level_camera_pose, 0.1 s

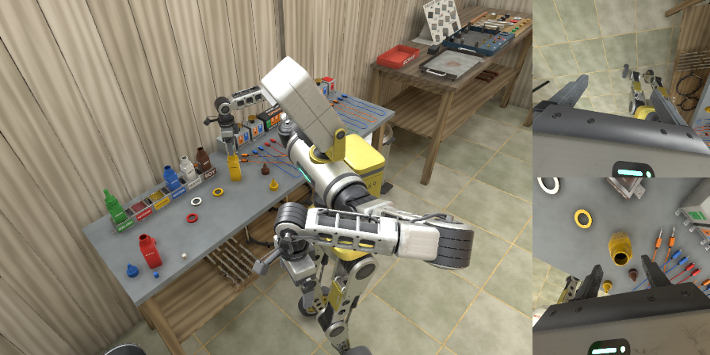R -238 916 1278, 0 100 1, -6 -1 100, 68. L 2 735 472, 0 100 0, -39 0 92, 110. Base. Camera 1095, -6 65 76, 100 9 0
R441729569500600501494499600068 L500684368500600500461500592110 B500500500

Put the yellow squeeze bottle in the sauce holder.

R440730570500600501495499600068
